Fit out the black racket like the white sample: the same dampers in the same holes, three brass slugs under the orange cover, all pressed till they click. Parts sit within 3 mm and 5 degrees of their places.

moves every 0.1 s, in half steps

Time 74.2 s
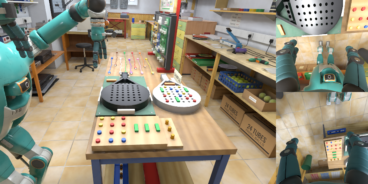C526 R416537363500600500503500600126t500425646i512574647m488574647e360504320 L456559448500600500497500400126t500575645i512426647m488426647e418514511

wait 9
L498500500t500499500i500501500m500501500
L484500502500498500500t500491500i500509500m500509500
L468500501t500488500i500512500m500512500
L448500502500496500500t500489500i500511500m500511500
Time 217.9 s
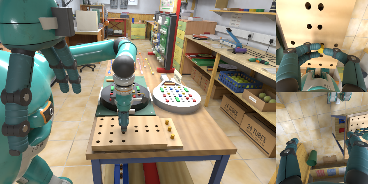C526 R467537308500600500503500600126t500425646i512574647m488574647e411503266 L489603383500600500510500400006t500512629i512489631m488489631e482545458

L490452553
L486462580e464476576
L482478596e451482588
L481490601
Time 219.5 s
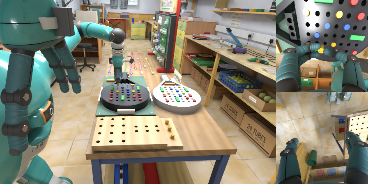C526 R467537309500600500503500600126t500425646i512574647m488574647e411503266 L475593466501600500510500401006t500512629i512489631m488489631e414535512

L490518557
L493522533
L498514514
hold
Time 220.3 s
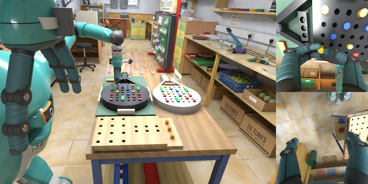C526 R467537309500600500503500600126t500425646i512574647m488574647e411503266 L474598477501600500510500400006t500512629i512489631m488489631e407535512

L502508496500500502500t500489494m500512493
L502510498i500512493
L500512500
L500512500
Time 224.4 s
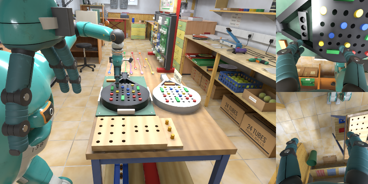C526 R467537309500600500503500600126t500425646i512574647m488574647e411503266 L474595476500600500510500401097t500556648i512442649m488442649e408534512

Lt500519497i500484497m500484497
Li500494499m500494499
hold
hold
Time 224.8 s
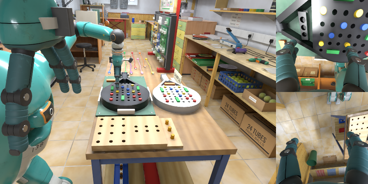C526 R467537309500600500503500600126t500425646i512574647m488574647e411503266 L474595476500600500510500400126t500575645i512426647m488426646e408534512

L511494489500502500500t500495500i500505500m500505500
L520490478t500487500i500512500m500512500
L527492469500504500500t500488500i500511500m500512500
L530496465t500490500i500511500m500511500
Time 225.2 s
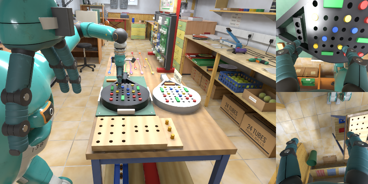C526 R467537308500600500503500600126t500425646i512574647m488574647e411503266 L478594471500600500508500400108t500563646i512438647m488438647e414535512

L532498462500504498500t500493500i500511500m500511500
L530500463500506498500t500495500i500511500m500511500
L530500463500506500500t500495500i500511500m500511500
L532500462500506500500t500494500i500511500m500511500
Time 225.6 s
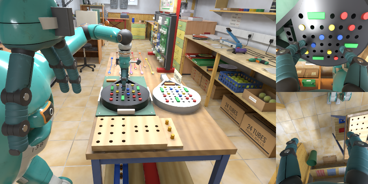C526 R467537309500600500503500600126t500425646i512574647m488574647e411503266 L485593462500600500504500400087t500556646i512451647m488451647e426538510

L532500462500506500500t500493500i500511500m500511500
L530500463500506500500t500492500i500511500m500512500
L530500465500504500500t500491500i500511500m500512500
L532502464500504500500t500491500i500512500m500512500
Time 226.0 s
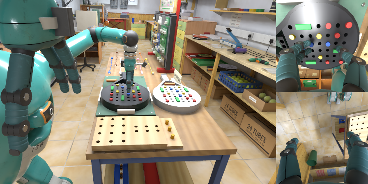C526 R467537309500600500503500600126t500425646i512574647m488574647e411503266 L492593454500600500500500400064t500546646i512464647m488465647e438540507

L532502462500506500500t500491500i500512500m500512500e546502479
L530500463500506500500t500491500i500513500m500513500e544500477
L530498463500506498500t500489500i500513500m500512500
L530500463500508498500t500488500i500506500m500506500
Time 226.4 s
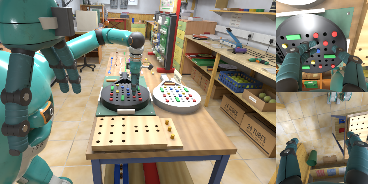C526 R467537308500600500503500600126t500425646i512574647m488574647e412503266 L499593446500600500495500400037t500534646i512479647m488480647e448542502

L530502463500508500500t500487499i500505499m500505499
L532502462500506500500t500487499
L532500462500506500500t500495498i500506498m500506498
L530500463500506500500t500498500i500501500m500501500
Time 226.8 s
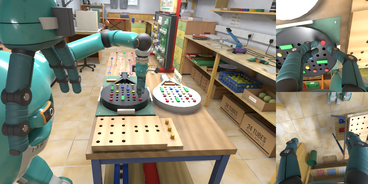C526 R467537309500600500503500600126t500425646i512574647m488574647e412503266 L505593437499600500490500401020t500522645i512484646m488484646e457543495

L530500463500506498500t500497500i500502500m500502500
L530500465500506498500t500488497i500507498m500507498
L530500463500506500500t500499500i500499500m500499500
L532502462500506500500t500494498i500504499m500503499
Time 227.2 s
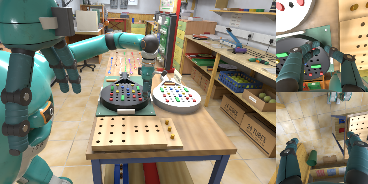C526 R467537309500600500503500600126t500425646i512574647m488574647e412503266 L512593429500600501485500401012t500516644i512486645m488487645e465545488

L532502462500508500500t500503502i500496502m500495502
L530500463500506500500i500497501
L530498463500506498500m500496501
L530500463500506498500
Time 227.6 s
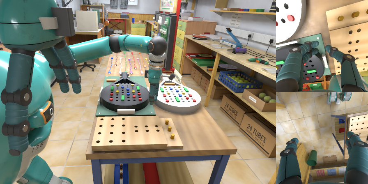C526 R467537309500600500503500600126t500425646i512574647m488574647e412503266 L519593420500600501480501402017t500518645i512483646m488483647e472546479

L530502463500506500500t500501500
L532502462500506500500
L532504462500506498500
L530506465500506498500
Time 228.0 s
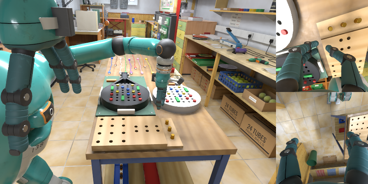C526 R467537308500600500503500600126t500425646i512574647m488574647e412503266 L526594412500600501476501403018t500518645i512483646m488483646e478547469

L528510465500504500500
L528516465500504500500
L527524469500506500500
L523530473
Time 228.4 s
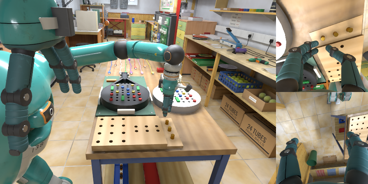C526 R467537308500600500503500600126t500425646i512574647m488574647e412503266 L532598405499600501472501404018t500518645i512483646m488483646e482549460

L514534482498502498500
L507532491498504498500
L502518498
hold
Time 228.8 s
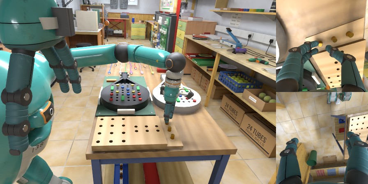C526 R467537309500600500503500600126t500425646i512574647m488574647e412503266 L533604403500600500470500405018t500518645i512483646m488483646e483552458

L500500500
hold
L500502500
L500512500
L500522500
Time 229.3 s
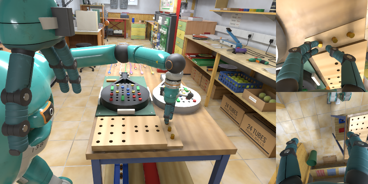C526 R467537309500600500503500600126t500425646i512574647m488574647e412503266 L534605403500600500470500405018t500518645i512483646m488483646e483553458

L500526502
L500522502
L500514502
hold
L500504500
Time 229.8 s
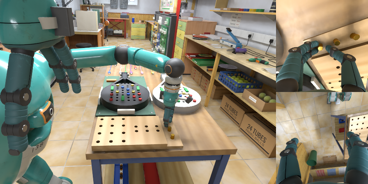C526 R467537308500600500503500600126t500425646i512574647m488574647e411503266 L534609403500600500470500405018t500518645i512483646m488483646e483555458

Lt500497500i500503500m500504500
Lt500496500i500504500
Li500504500m500505500
Lt500496500i500504500m500505500
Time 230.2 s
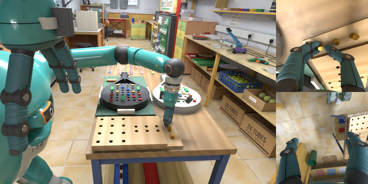C526 R467537308500600500503500600126t500425646i512574647m488574647e412503266 L534609403500600500470500405011t500515645i512487646m488487646e483555458

Lt500496500i500504500m500505500
Lt500496500i500504500m500505500
Lt500496500i500505500m500500501
Lt500500501i500501500m500501500
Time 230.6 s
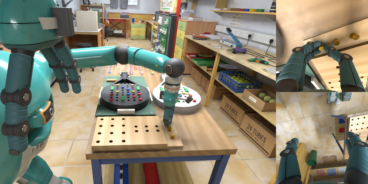C526 R467537309500600500503500600126t500425646i512574647m488574647e412503266 L534609403500600500470500405005t500512646i512490647m488489647e483555458

Lt500495498i500503498m500504498
Lt500490495i500507496m500509496
Lt500487493i500510495m500511495
L500504500502500500500t500488494
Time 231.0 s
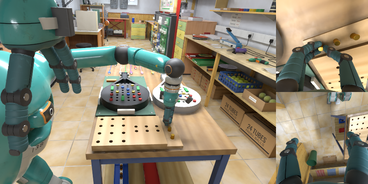C526 R467537309500600500503500600126t500425646i512574647m488574647e412503266 L534609403500600500470500405001t500510644i512492645m488491646e483555458

Li500508497m500511496
L500502500m500510496
hold
hold
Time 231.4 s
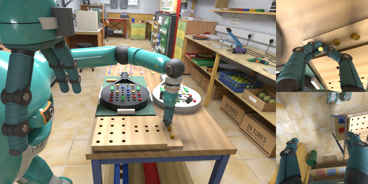C526 R467537308500600500503500600126t500425646i512574647m488574647e412503266 L534609403500600501470501405001t500510644i512492645m488491646e483555458

L500496500
L500490500
L500480500
L500474500
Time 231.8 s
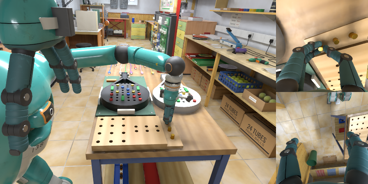C526 R467537309500600500503500600126t500425646i512574647m488574647e412503266 L534606403500600501470501405001t500510644i512492645m488491646e483554458

L500470502500496500500e498476498
L499466506500492500500
L494458515500490500500
L485456526500488500500
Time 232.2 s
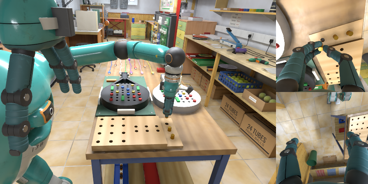C526 R467537308500600500503500600126t500425646i512574647m488574647e411503266 L533599405500600501475501403001t500510644i512492645m488491646e482549459

L478460541500486500500
L473468551500484500500
L470478558500482502500
L468486560500482502500
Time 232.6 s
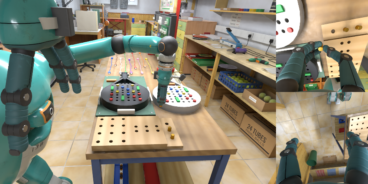C526 R467537309500600500503500600126t500425646i512574647m488574647e411503266 L526592417500600501489501401001t500510644i512492645m488491646e478545470

L468492562500482500500
L466496562500480500500
L466500562500478502500
L468500562500478502500
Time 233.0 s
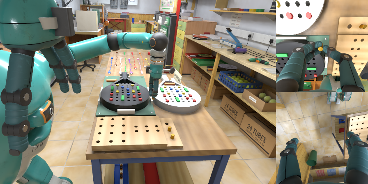C526 R467537309500600500503500600126t500425646i512574647m488574647e411503266 L519591431500600500505500400001t500510644i512492645m488491646e469544483

L468500562500478500500
L468498562500478500500
L466500562500478502500
L466500562500478502500
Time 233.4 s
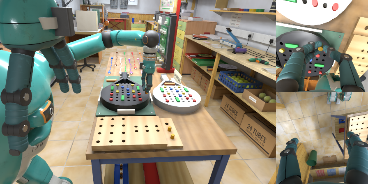C526 R467537309500600500503500600126t500425646i512574647m488574647e411503266 L512591445500600500522500402001t500510644i512492645m488491646e459543494

L468500562500478500500
L468498562500478500500
L468498562500478500500
L468500562502478500500
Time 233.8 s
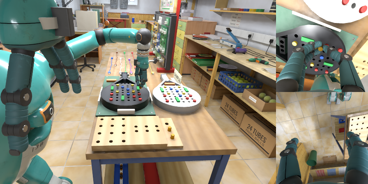C526 R467537309500600500503500600126t500425646i512574647m488574647e411503266 L505591459500600500538500408001t500510644i512492645m488491646e447542502

L466500562502480502500
L466500562500480502500
L468500562500480500500
L468500562500480500500
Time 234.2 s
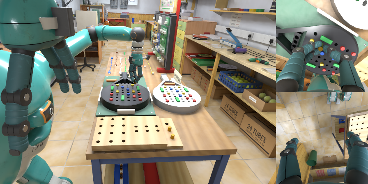C526 R467537309500600500503500600126t500425646i512574647m488574647e411503266 L498591473500600500552500415001t500510644i512492645m488491646e435540508

L468500562500482500500
L468502562500482500500
L468508558500484500500
L471514551502486500500
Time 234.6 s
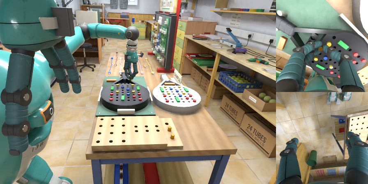C526 R467537309500600500503500600126t500425646i512574647m488574647e411503266 L491592486500600500563500422001t500510644i512492645m488491646e422537511

L478520541502488500500
L485526528500492500500
L492524517500494500500
L497518508
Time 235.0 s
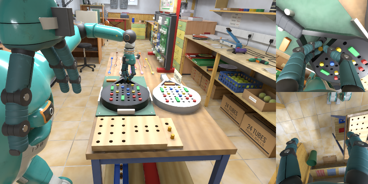C526 R467537309500600500503500600126t500425646i512574647m488574647e411503266 L489597491500600500567500426001t500510644i512492645m488491646e417536512

L500510502500498500500
hold
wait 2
L500502500
L500506502
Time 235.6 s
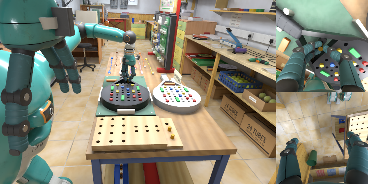C526 R467537309500600500503500600126t500425646i512574647m488574647e411503266 L489598491500600500568500427001t500510644i512492645m488491646e417536512

L500510504
L500508502
L500506500
L500506500
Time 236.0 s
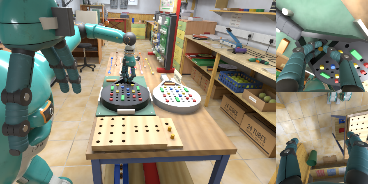C526 R467537309500600500503500600126t500425646i512574647m488574647e411503266 L489600492500600500568500427001t500510644i512492645m488491646e417536512

L500506500
L500508500
L500512500
L500496500
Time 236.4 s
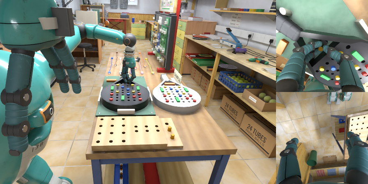C526 R467537308500600500503500600126t500425646i512574647m488574647e411503266 L489602492500600500568500427001t500510644i512493645m488491646e417536512

hold
hold
hold
hold
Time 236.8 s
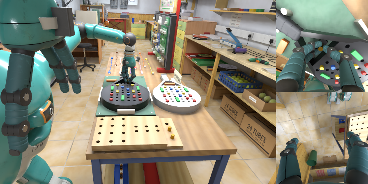C526 R467537308500600500503500600126t500425646i512574647m488574647e411503266 L489601492500600500568500427001t500510644i512492645m488491646e417536512

hold
L498494500
L498488500
hold
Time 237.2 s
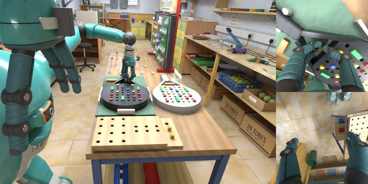C526 R467537309500600500503500600126t500425646i512574647m488574647e411503266 L489599492500600500568500427001t500510644i512492645m488491646e416536512

hold
hold
L502500502
L502502504
